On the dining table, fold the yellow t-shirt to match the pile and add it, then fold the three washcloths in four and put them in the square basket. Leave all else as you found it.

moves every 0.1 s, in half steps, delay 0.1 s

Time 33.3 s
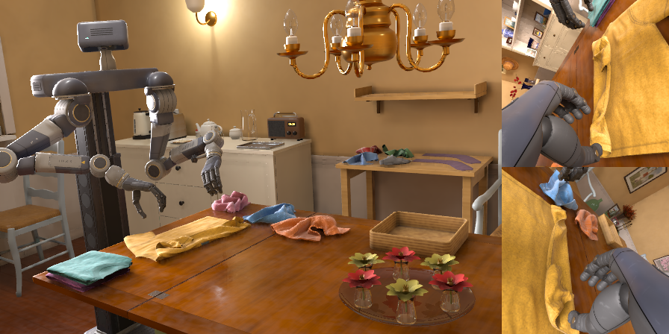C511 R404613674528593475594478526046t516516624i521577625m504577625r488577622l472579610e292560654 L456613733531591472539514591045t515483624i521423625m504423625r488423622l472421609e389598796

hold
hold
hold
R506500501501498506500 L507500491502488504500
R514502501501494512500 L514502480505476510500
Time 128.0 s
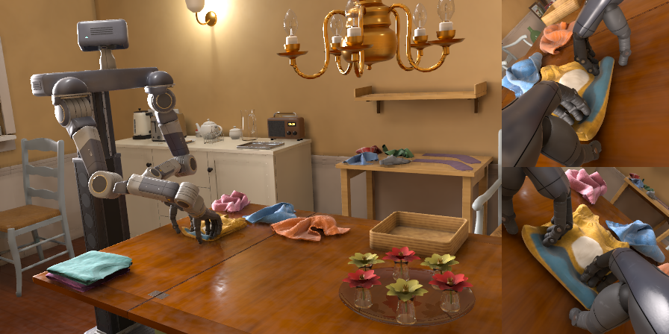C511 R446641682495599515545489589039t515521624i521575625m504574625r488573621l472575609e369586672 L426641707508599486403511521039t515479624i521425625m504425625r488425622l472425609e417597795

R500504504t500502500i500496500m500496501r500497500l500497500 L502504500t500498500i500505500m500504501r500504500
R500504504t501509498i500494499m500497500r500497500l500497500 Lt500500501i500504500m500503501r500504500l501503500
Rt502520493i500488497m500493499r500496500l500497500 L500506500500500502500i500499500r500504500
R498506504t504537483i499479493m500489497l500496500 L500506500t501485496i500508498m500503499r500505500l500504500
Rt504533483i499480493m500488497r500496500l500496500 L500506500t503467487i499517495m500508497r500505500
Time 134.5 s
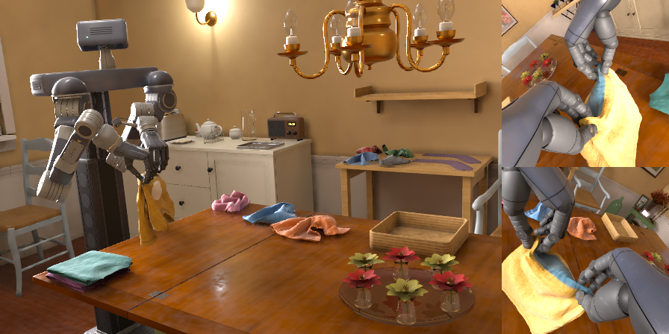C511 R406576638507599514596489526001t518546621i524562626m503560626r487553622l472555609e332580652 L408576666495599486450510586000t520457623i523440626m507446626r488452619l473449610e363575747

R447496453500524502500e456492503 L471496451498522502500
R447496455500524502500e466496506 L471498451498522500500
R449496457500522500500 L471498453498522500500
R451498459498520500500 L471496453498522500500
R454498461498520500500 L471496455500520500500
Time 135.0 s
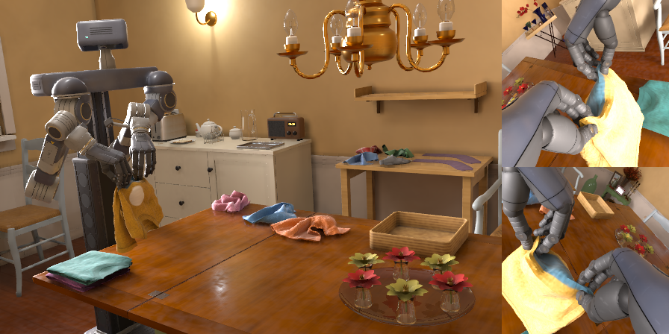C511 R391575625510599513599489504001t517546621i524562626m504561626r487553622l472555609e321579654 L400575651491599487471510595000t520457623i523440626m506447626r488452619l473449610e365569739

R454496463500520500500 L471496455500520500500
R456496464500518500500 L471496457498518500500
R458498466500518502500t505534478 L474498459498516500500
R460498468500516502500 L474498461498516500500
R463496470498514500500 L476498462498516500500
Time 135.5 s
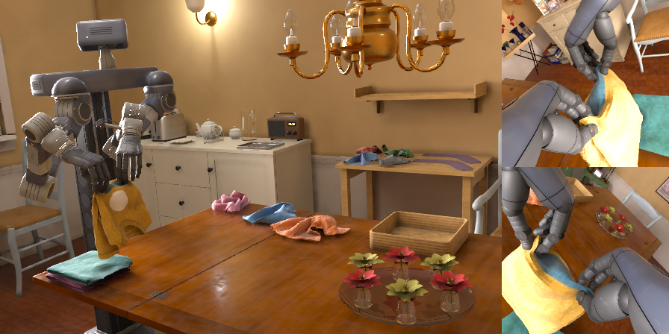C511 R379575613512599511598490485001t517546621i524562626m504561626r487553622l472555609e317579656 L392575638489599489488510599000t521457623i523440626m506447626r488452619l473449610e366562732

R465498472498514500500 L478498464500514500500e518482478
R467498473500514500500 L478498466500512500500
R471496477500512500500e484492500 L479498470498512500500e522486480
R474498479498510500500 L481498474498510500500e530496483
R483498488498506500500 L488498485498506500500e527502487
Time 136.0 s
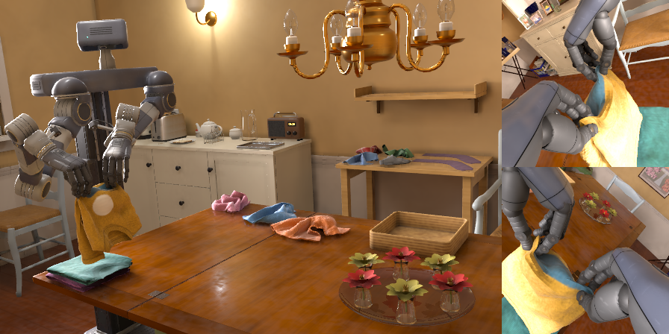C511 R370575604513599509596490473001t516546621i524562626m504561626r487553622l472555609e313577656 L386575627488599490502510599000t521457623i523440626m506447626r488452619l473449610e371557726

L496498496
hold
hold
hold
hold
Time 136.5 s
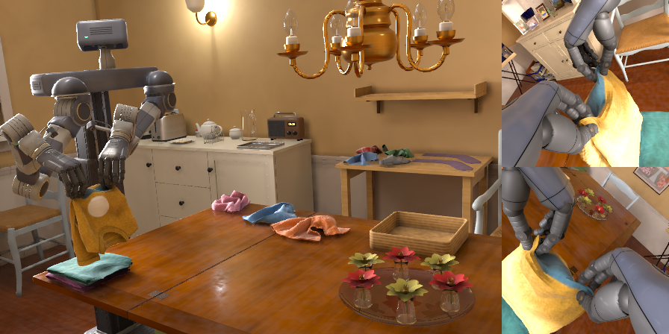C511 R368575602513599508595490470001t516546621i524562626m504561626r487553622l472555609e312577656 L384575625487599490504511599000t521457623i523440626m506447626r488452619l473449610e374557724

L500498504
R500498504 L501498506
R501498506
hold
hold
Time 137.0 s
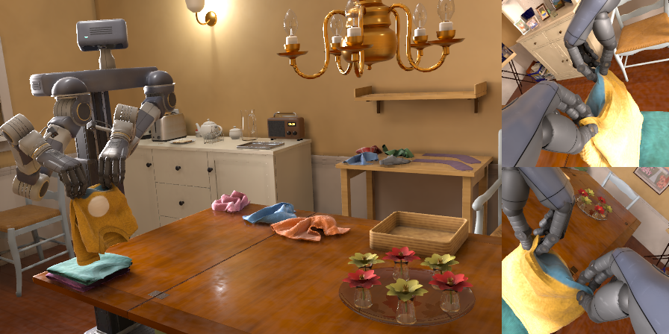C511 R368575603513599508595490470001t516546621i524562626m504561626r487553622l472555609e312577656 L384575625487599490504511599000t521457623i523440626m506447626r488452619l473449610e374558724

hold
hold
L500498504
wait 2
L500498504
R503498506 L503498506 B500499500
R505498508 L505498508 B500497500
R505498508 L505500508 B499496500
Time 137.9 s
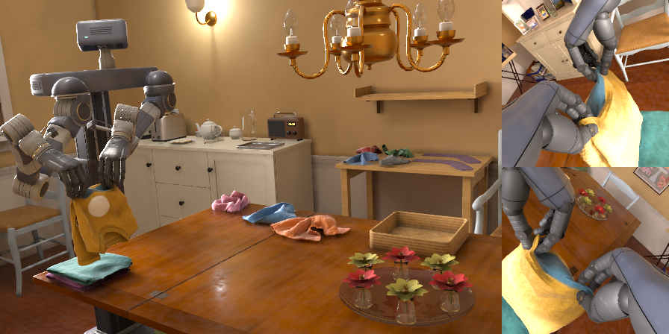C511 R368575603513599508595490470001t516546621i524562626m504561626r487553622l472555609e312577656 L385575625488599490504511599000t521457623i523440626m506447626r488452619l473449610e374558724

R505498508 L505500510 B499495500
R507498511 L507498511 B499494500
R512498515 L509496513 B499493500
R514498515 L514498515 B498492500
R514498515 L514498517 B498491500
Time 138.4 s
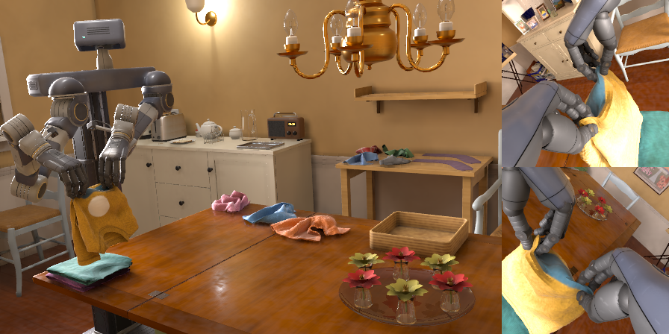C511 R368575603513599508595490471001t516546621i524562626m504561626r487553622l472555609e311578655 L384575625488599490504511599000t521457623i523440626m506447626r488452619l473449610e372559723

R514498517 L514498517 B498490500
R516498518 L514498519 B498489500
R518498520 L518500520502500500500 B498488500
R518498520 L520500520 B498487501
R520498522 L520498520 B498487501
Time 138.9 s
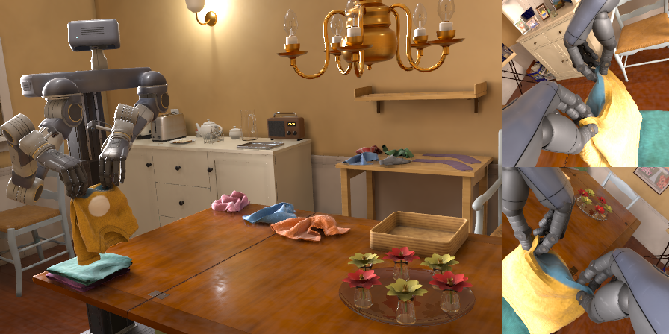C511 R368575603513599508595490470001t516546621i524562626m504561626r487553622l472555609e308580652 L384575626487599490504511599000t521457623i523440626m506447626r488452619l473449610e367561720

R520498522 L520498522 B498486500
R521498524 L521498524 B498485500
R523498524 L521498524e510514503 B497485500
R523498524 L523498524 B497485500
R523498526 L525498526 B497484500
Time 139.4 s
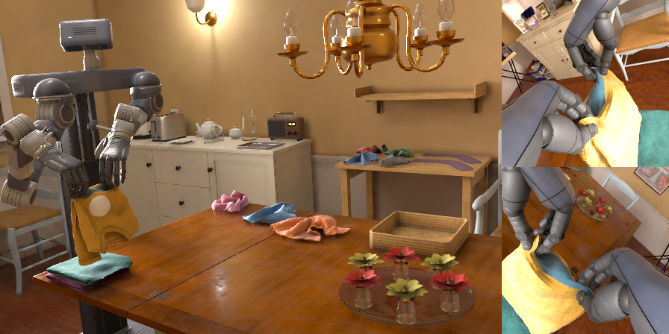C511 R368575603513599508595490471001t516546621i524562626m504561626r487553622l472555609e305582647 L385575626487599490504510599000t521457623i523440626m506447626r488452619l473449610e363564716

R525498526 L525498528 B498484500
R525498526 L525500526 B498484500
R525498526e504502502 L525498526 B497484500
R525498526e502502502 L525498526 B497483501
R523498526 L523498526e500500500 B497483501
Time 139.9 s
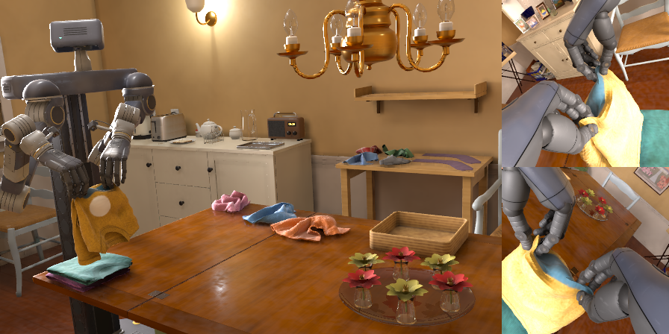C511 R369575603513599508595490471001t516546621i524562626m504561626r487553622l472555609e301583642 L385575626487599490504510599000t521457623i523440626m506447626r488452619l473449610e358566711

R523498526 L523498526e498498500 B497484500
R523498526 L523498526e498496498 B497484500
R525498526 L525500526e500496498 B498484500
R525498526 L525498524e500496498 B498484500
R522498522 L523498524e500496496 B497485500
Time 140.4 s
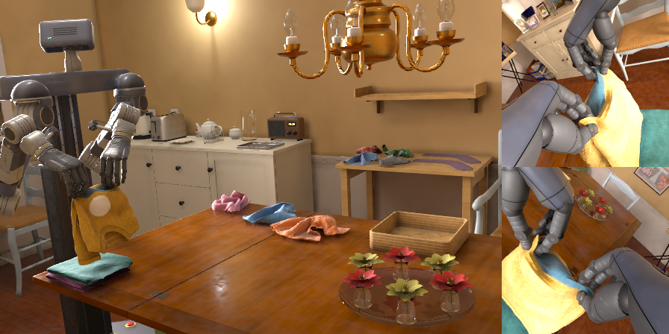C511 R369575603513599508595490471001t516546621i524562626m504561626r487553622l472555609e297584636 L385575626487599490504510599000t521457623i523440626m506447626r488452619l473449610e351566705

R520498522 L520498522e498494496 B497486501
R519498524 L518498522e498492496 B498486501
R518498522 L521498524e500492496 B498487500
R520498520 L520500520e499494494 B498488500
R518498518 L518498518e499492494 B498488500
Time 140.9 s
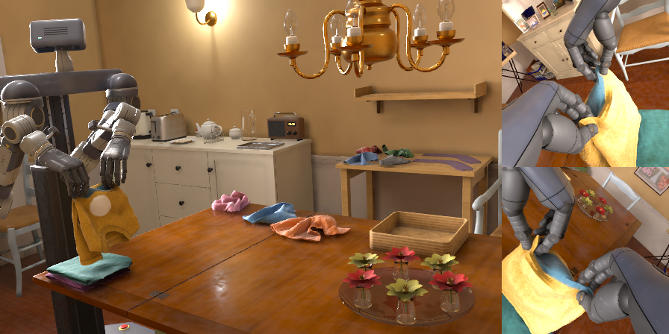C511 R369575603513599508595490471001t516546621i524562626m504561626r487553622l472555609e293584631 L385575626488599490504510599000t521457623i523440626m506447626r488452619l473449610e344565699

R516498518 L516498518e497490494 B498489500
R514498517 L514498517e497490494 B498490500
R512498517 L512498515e497492494 B498491500
R512498515 L512498515e499492494 B499492500
R509498513 L509498513e500492496 B499493500
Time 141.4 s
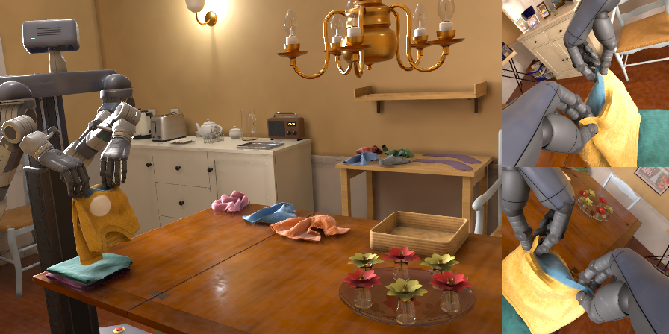C511 R369575604513599508595490471001t516546621i524562626m504561626r487553622l472555609e291585626 L385575626488599490504510599000t521457623i523440626m506447626r488452619l473449610e339562693

R509498511 L509498511e500492496 B499494500
R507498509 L507500509e500492496 B499495500
R505498508 L505498508e500494496 B499496500
R503498506 L503498508e500496498
R501498506
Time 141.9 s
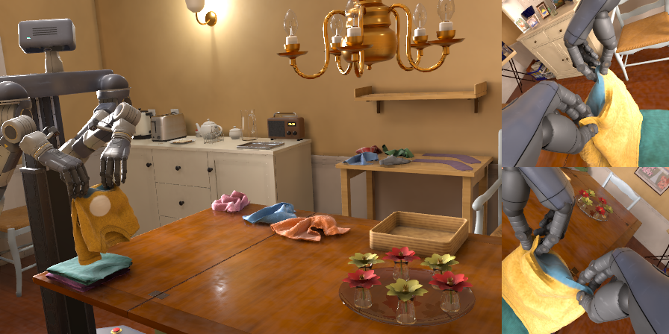C511 R369575603513599508595490471001t516546621i524562626m504561626r487553622l472555609e290585624 L385575626487599490504510599000t521457623i523440626m506447626r488452619l473449610e336561690

hold
hold
hold
hold
hold
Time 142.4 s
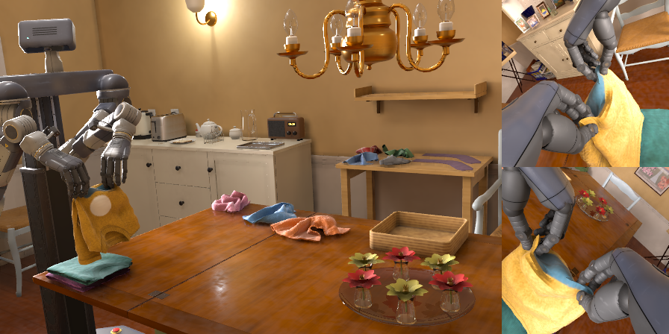C511 R369575604513599508595490471001t516546621i524562626m504561626r487553622l472555609e290585624 L385575626487599490504510599000t521457623i523440626m506447626r488452619l473449610e336560690

hold
R500498504
hold
hold
hold
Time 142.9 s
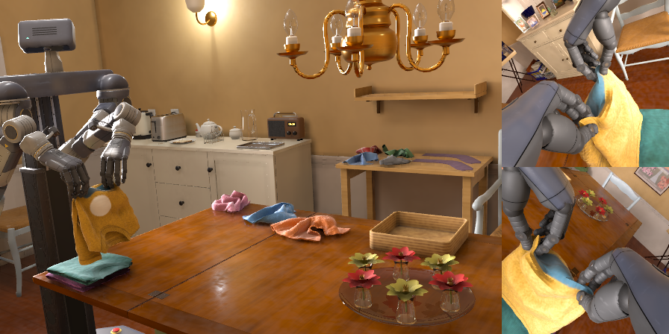C511 R369575604513599508595490471001t516546621i524562626m504561626r487553622l472555609e290585624 L385575626488599490504510599000t521457623i523440626m506447626r488452619l473449610e336560690

hold
hold
hold
hold
B504498500
B514493500
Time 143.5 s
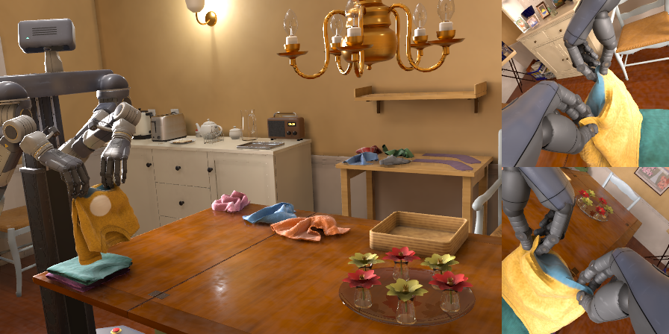C511 R369574604513599508595490471001t516546621i524562626m504561626r487553622l472555609e290585624 L385575626488599490504510599000t521457623i523440626m506447626r488452619l473449610e336560690

B527486500
B535482500
B535482500
B527486500
B513494500
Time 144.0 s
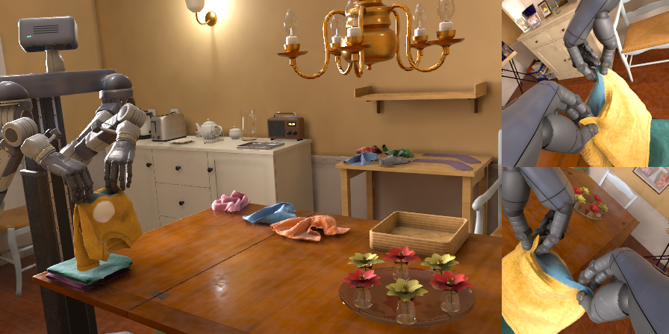C511 R377575586513599509595490471001t516546621i524562626m504561626r487553622l472555609e297585610 L394575609487599491504510599000t521457623i523440626m506447626r488452619l473449610e343560676

hold
hold
hold
hold
hold
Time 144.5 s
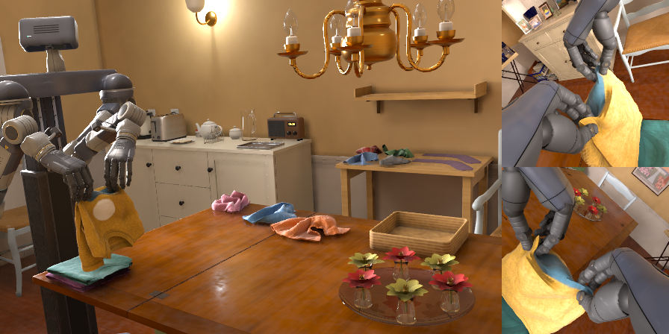C511 R376574588513599508595489471001t516546621i524562626m504561626r487553622l472555609e298585607 L393574611488599490504511599000t521457623i523440626m506447626r488452619l473449610e344561673

hold
hold
hold
hold
hold
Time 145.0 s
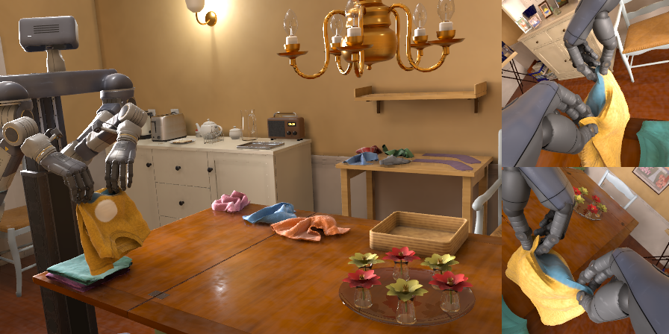C511 R377574587513599508595490471001t516546621i524562626m504561626r487553622l472555609e298585606 L394574609488599490504510599000t521457623i523440626m506447626r488452619l473449610e345560673

hold
hold
hold
hold
hold
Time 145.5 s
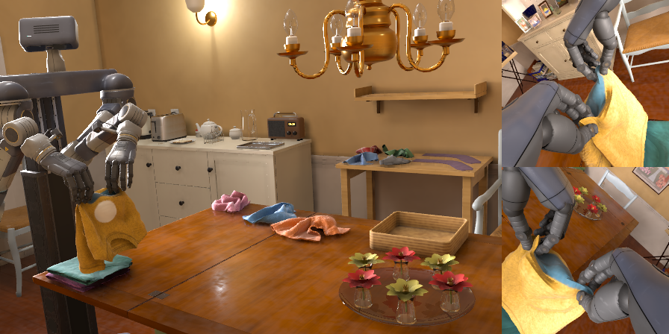C511 R377575586513599508595490471001t516546621i524562626m504561626r487553622l472555609e298585606 L394575609488599490504510599000t521457623i523440626m506447626r488452619l473449610e345560673

hold
hold
hold
hold
hold
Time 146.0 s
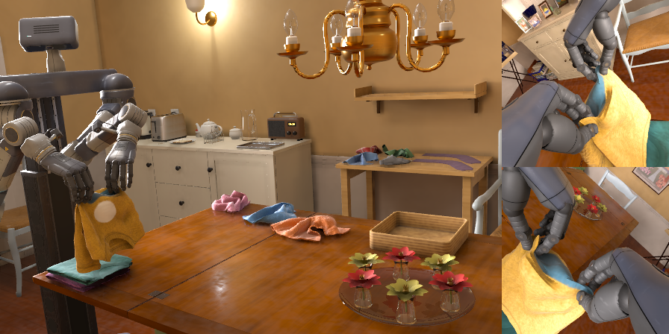C511 R377575586513599508595490471001t516546621i524562626m504561626r487553622l472555609e298585606 L394575609488599490504510599000t521457623i523440626m506447626r488452619l473449610e345560673

hold
hold
hold
hold
hold
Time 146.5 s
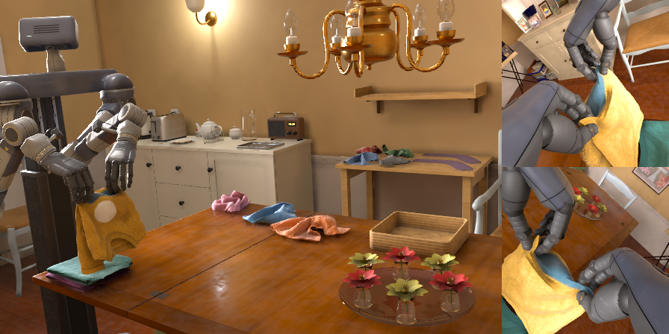C511 R377575586513599508595490471001t516546621i524562626m504561626r487553622l472555609e298585606 L394575609488599490504510599000t521457623i523440626m506447626r488452619l473449610e345560673

hold
hold
hold
hold
hold
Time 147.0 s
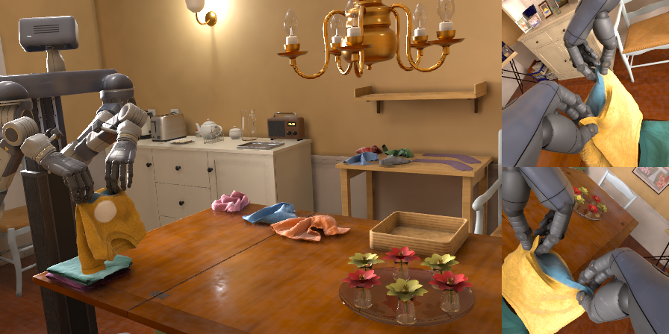C511 R377575587513599508595490471001t516546621i524562626m504561626r487553622l472555609e298585606 L394575609488599490504510599000t521457623i523440626m506447626r488452619l473449610e345560673

hold
hold
hold
hold
hold
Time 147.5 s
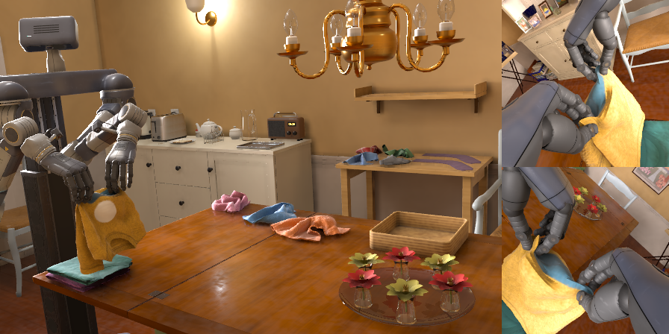C511 R377575587513599508595490471001t516546621i524562626m504561626r487553622l472555609e298585606 L394575609488599490504510599000t521457623i523440626m506447626r488452619l473449610e345560673

hold
hold
hold
hold
R503500512500502500500 L505504510500502500500
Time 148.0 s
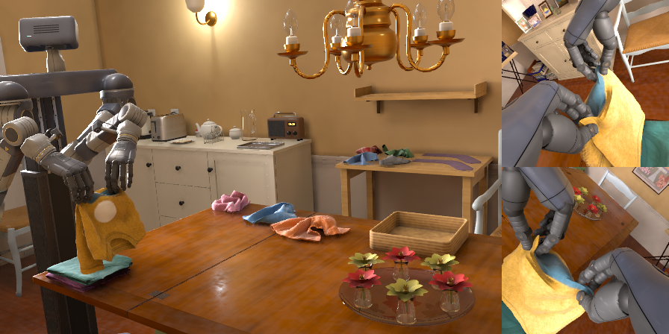C511 R377575587513599508595490471001t516546621i524562626m504561626r487553622l472555609e298585606 L394575609488599490504510599000t521457623i523440626m506447626r488452619l473449610e345560673

R506502521500504500500 L510510515e500498498
R506504523 L510514519498502500500e498500500
R504504522500502500500 L506512517498504500500
R502506520 L504514518
R502508516500502500500 L504514516
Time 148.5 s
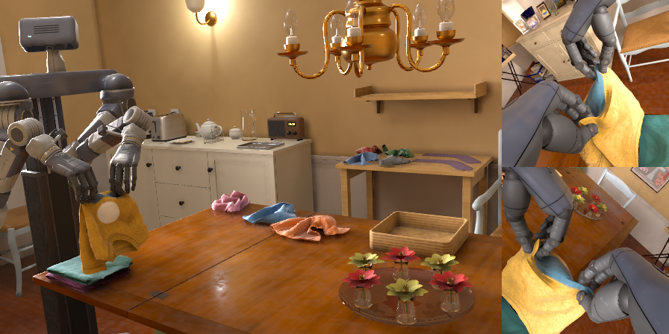C511 R379576591513599508594490469001t516546621i524562626m504561626r487553622l472555609e299586608 L396578612487599490506511599000t521457623i523440626m506447626r488452619l473449610e345561673

R499510514 L499516514500502500500
R497510514500502500500 L497516512
R493512513 L495516513
R491514513 L493518513
R487516513 L489520513
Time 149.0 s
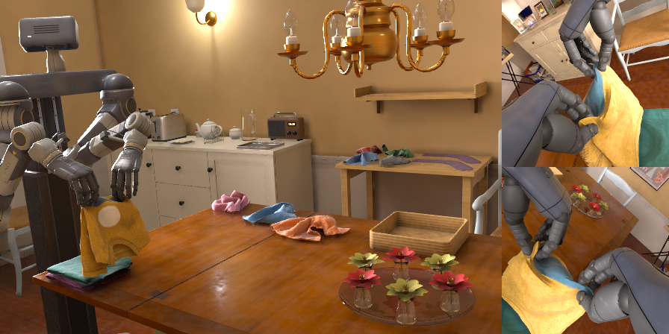C511 R378579594514599508594490467001t516546621i524562626m504561626r487553622l472555609e299589613 L395583615487599490507511599000t521457623i523440626m506447626r488452619l473449610e344564676

R486516516500502500500 L485520514500502500500
R484516516 L485518514
R483516514 L484516516
R482514516 L482514516
R480512516 L480512516
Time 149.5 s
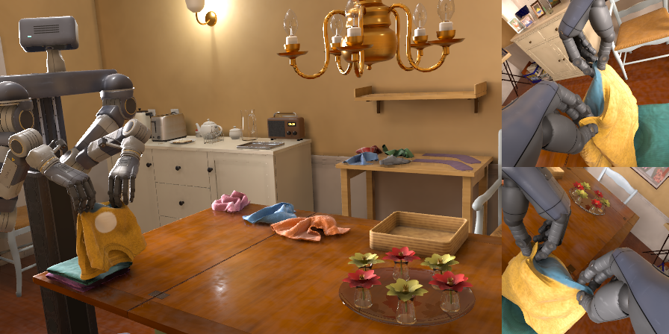C511 R374584597514599508594490467001t516546621i524562626m504561626r487553622l472555609e298594624 L391588619487599490508511599000t521457623i523440626m506447626r488452619l473449610e341568680

R478512516 L478512516500502500500
R476512519500502500500 L476512517
R474512519 L476512519
R474512519 L476510519
R476516519 L476512519
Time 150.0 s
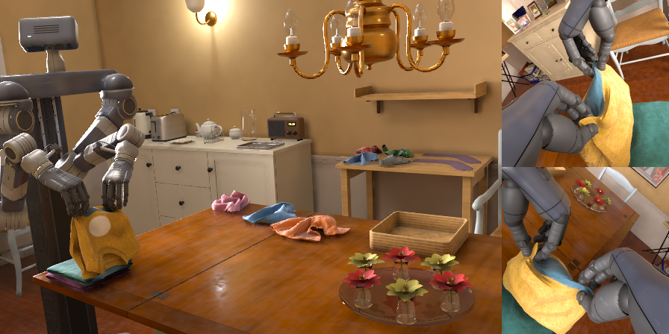C511 R367588601514599508593489466001t516546621i524562626m504561626r487553622l472555609e300598639 L385592623487599490509511599000t521457623i523440626m506448625r488452619l473449610e336571687

R478518518 L476516519
R476518519 L478518518
R476520519 L478518518
R478522518 L476518519
R478524518e549482569 L478520520
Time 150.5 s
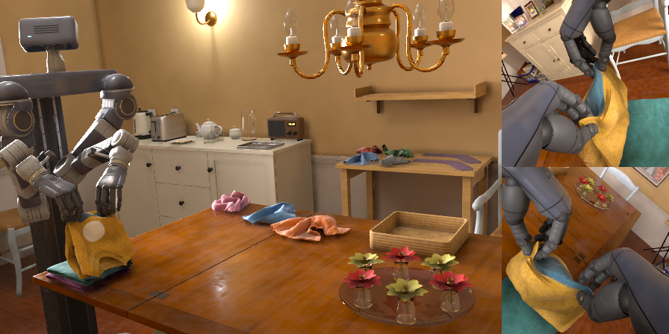C511 R361593606514599508593489466001t516546621i524562626m504561626r487553622l472555609e310598659 L378597627487599490508511599000t521457623i523440626m506448625r488452619l473449610e331575696

R478524518 L478520518
R480522518 L480518518
R487512513 L487512511
hold
L498500502
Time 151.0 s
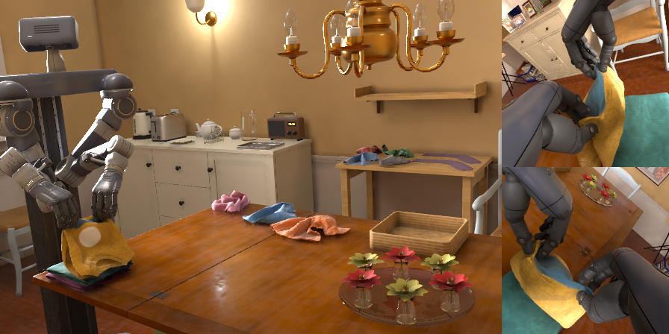C511 R356599610514599508593489466001t516546621i524562626m504561626r487553622l472555609e320593674 L374601631487599490508511599000t521457623i523440626m506448625r488452619l473449610e328578704

R500500500
hold
hold
hold
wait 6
Le513514509
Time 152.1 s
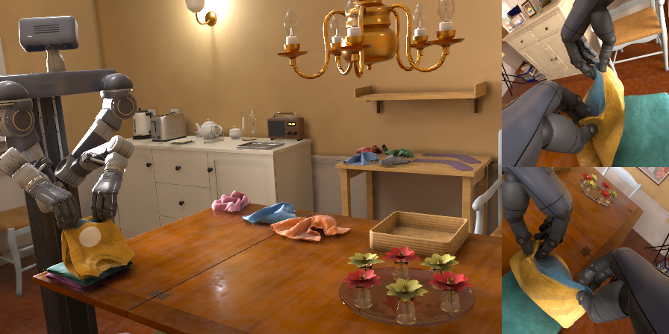C511 R356599609514599508593490466001t516546621i524562626m504561626r487553622l472555609e320593674 L374601631487599491509511599000t521457623i523440626m506448625r488452619l473449610e328578704

Le532534521
L500498502e545544527
Le551544529
Le553540529
Le553534527
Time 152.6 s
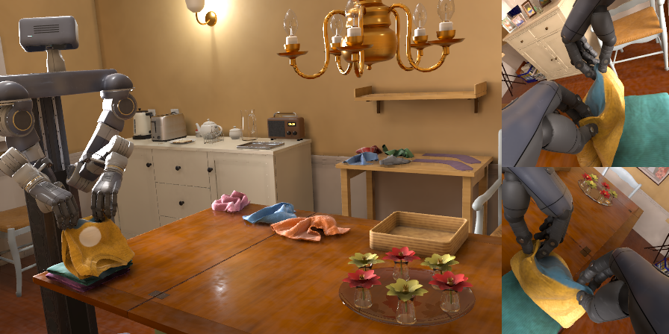C511 R356599609514599508593490466001t516546621i524562626m504561626r487553622l472555609e320593674 L374601630487599491509511599000t521457623i523440626m506448625r488452619l473449610e337586710

Le551530525
L498500502e548526521
R493506507 L493506507e539520528
R483516514 L485516514
R480524518498500498500 L478522518498500498500
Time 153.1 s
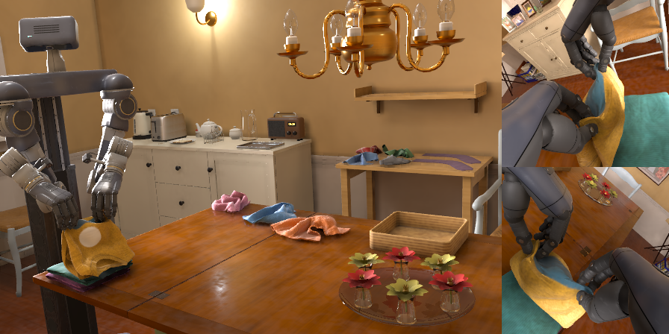C511 R356599610514599508593490466001t516546621i524562626m504561626r487553622l472555609e321593675 L373602631487599491508510599000t521457623i523440626m506448625r488452619l473449610e351594717

R478526518 L478522518498500496500
R478528518498500496500 L480522516498500496500
R478528516495500494500 L480526516497500494500
R479528514495500492500e535472530 L478526516495500492500
R480530516495500492500 L479524514493500491500
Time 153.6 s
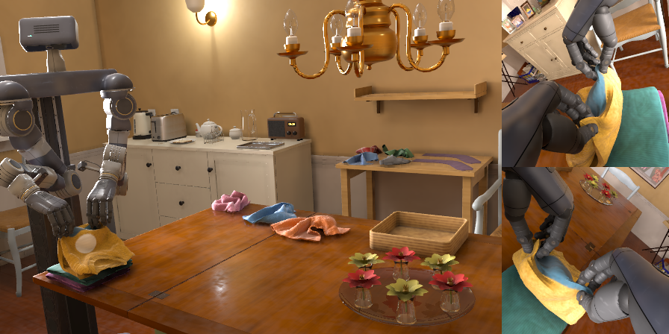C511 R350607614517598506593486466001t516546621i524562626m504561626r487553622l472555609e329585687 L368608635490599489509512599000t521457623i523440626m506448625r488452619l473449610e362598732

R479530514493500491500 L481524514493500491500
R481528514493500491500 L481524514493500491500
R481528512495500490500 L481524514493502491500
R483528512495500490500 L481526512495502490500
R485528512495500492500e493494511 L481526512495500492500
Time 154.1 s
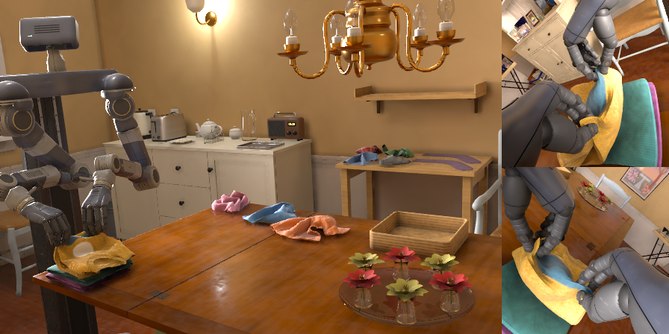C511 R345615617526597500591476467001t516546621i524562626m504561626r487553622l472555609e335580691 L363615638499598483511517598000t521456623i523440626m506448625r488452619l473449610e388596743

R483528510495500492500e487498511 L483524512493500493500
R483528510493500491500 L485524512493500491500
R487528509493500491500 L487524509495500490500e524492499
R487528509495500490500 L489526507495500490500e526492495
R487528507495500490500 L487526507495500490500e521494494
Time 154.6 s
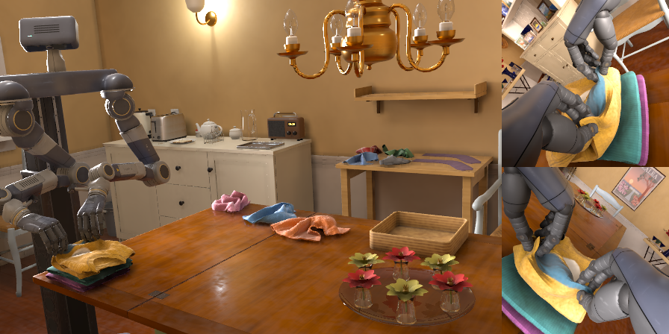C511 R342623620534594495589466469001t516546621i524562626m504561626r487553622l472555609e335579693 L359622641507597477512522597000t521456623i523440626m506448625r488452619l473449610e397593745

R489526507493500491500 L487524509495500490500e515494494
R491526507493500491500 L489522507493500491500e514494495
R492518505 L492516505495500492500e510496495
R496508502500500498500m501484492
L498502502
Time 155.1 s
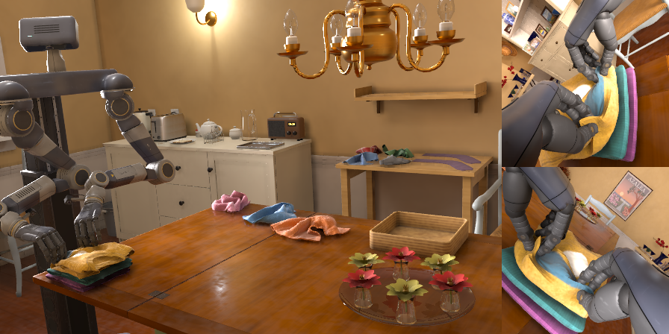C511 R339630621542590490586457471000t516547621i524562626m503561626r487553622l472555609e335580691 L357628642516595472514525596000t522456623i523440626m506448625r488452619l473449610e401592743

hold
hold
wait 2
R498500498 L498500496
hold
hold
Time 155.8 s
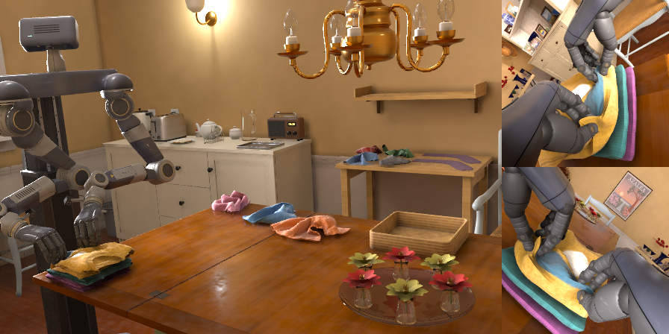C511 R339630621542590490586457471000t516547621i524562626m503561626r487553622l472555609e335580691 L357629642516595473514525596000t522456623i523440626m506448625r488452619l473449610e401592743

hold
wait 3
R496500500t505531480i496472488m502485493 L500500504t500464478i497526488m499511493l499499500
R494500503t502516491i496484493m501493495r500507501l499507501 L501500506t497480489i498515493m498502496r499492502l498492501e514496497
R494500503t500489501i498501498m501506498r500512500l499514501 L501500506t494508500i499497498m499486499r499483503l498482501e517494492
R494500503t500474504i500511499m501513499r500517500l499518500 L499498506t494524502i499487499m498484500r500479502l499479500e517494492
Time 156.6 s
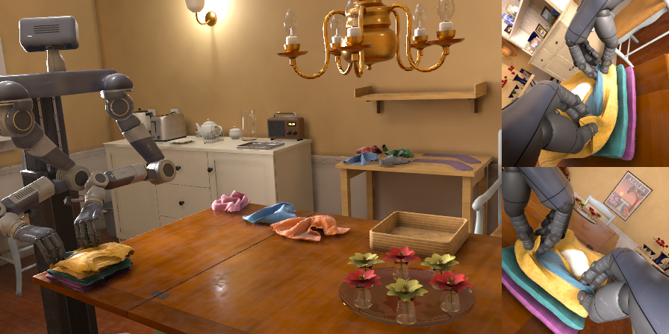C511 R339630621542590490586457471001t515546621i521563626m503561626r487556622l472558610e335580691 L357629643516595473514525596000t521456622i522438626m506446624r488448620l471445610e402592743

R494500503t500472504i500513500m501514500r501511499l501514499 L499500506t494527502i499486500m499479501l501486499e515492492
R494500503t500478502r500511500l501509499 L499500506t497523502i499488501m499485501r500489500l501492499e515494492
R494500503t500492500i500504500m500503500 L501500506t499508500i500496500m499493500r500493500l502495499e515494492
R494500503t500499500 Lt500501500i501500500m500499500e515494492
R494498503t500502500i500499500m500499500 L498498504t500497500i500501500m500502500
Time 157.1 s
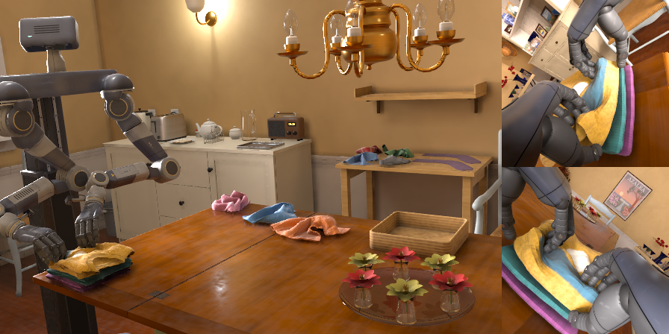C511 R337630622542590490585457471043t515517624i521575625m504576625r487574622l472576609e334581690 L357629644516595473514525596044t515483624i521425625m504424625r488426622l472425609e407590741

R494498503e488500505 L499500506t500498500i500501500l500499500
R492500503e483500510 L501500508
R492500503e485500508
R494500503 L499498506
R496496502 L499496506
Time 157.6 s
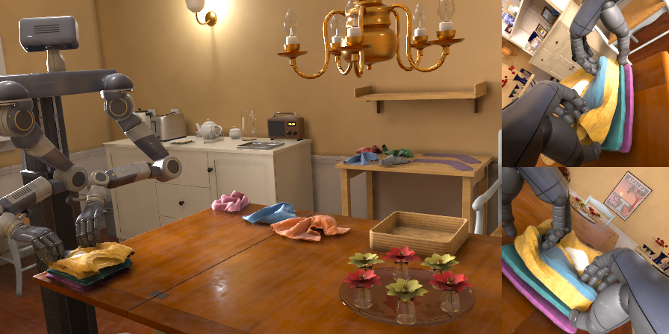C511 R336630622542590490586457471041t515519624i521574625m504575625r487575622l472576609e332581692 L357629645516595473514525596040t515481624i521425625m504426625r488425622l473423609e409589741

R496480502 L501480506
R498464502 L500464504
R498456502e493494513 L500456504
R498454500e480494518 L500454504
R498454500e476494521 L500454504
